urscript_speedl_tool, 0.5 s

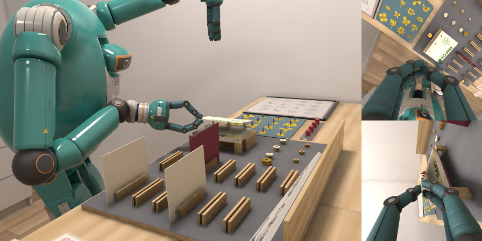R 37 273 1021, 98 16 9, -15 98 -15, 0, tips 0 -7 145, 12 6 146, -12 7 147. L 106 38 1136, 0 100 0, 3 0 -100, 0, tips 0 5 145, 12 -3 146, -12 -3 146. Base. Camera 375, -1 26 97, 100 5 0

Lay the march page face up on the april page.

speedl(in_tool([-0.002, 0.004, 0.005, -0.13, -0.01, -0.16]), a=5) # right
rq_move(255) # right
set_thumb([0.000, 0.000, 0.000]) # right
set_index([0.000, 0.000, 0.000]) # right
set_middle([0.000, 0.000, 0.000]) # right
speedl(in_tool([0.000, 0.000, 0.000, 0.00, 0.00, 0.00]), a=5) # left
rq_move(255) # left
set_thumb([0.000, 0.000, 0.000]) # left
set_index([0.000, 0.000, 0.000]) # left
set_middle([0.000, 0.000, 0.000]) # left
set_base([0.000, 0.000, 0.000])
